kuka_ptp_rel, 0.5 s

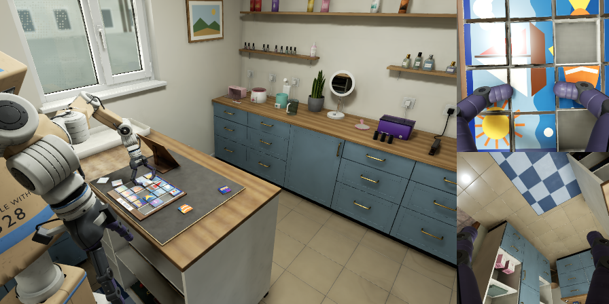R joints 129 17 -97 90 -83 24 51, 439 -133 1249, 27 11 -96, -39 92 0, 126, tips 0 -74 146, 0 74 147. L joints 87 123 -134 87 -33 26 117, 62 611 878, 35 -21 -91, -51 -86 0, 42, tips 0 30 131, 0 -29 131. Torso joints 598. Base. Camera 703 -439 1675, -18 86 -47, 98 20 0

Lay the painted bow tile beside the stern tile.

L: PTP_REL {A1 0.89, A2 -0.37, A3 -1.28, A4 -0.81, A5 0.47, A6 0.15, A7 -0.17}
L: GRIP(44.8)
L: SET_thumb({thumb_x 0.0, thumb_y 12.6, thumb_z 4.0})
L: SET_index({index_x 0.0, index_y -16.9, index_z 6.2})
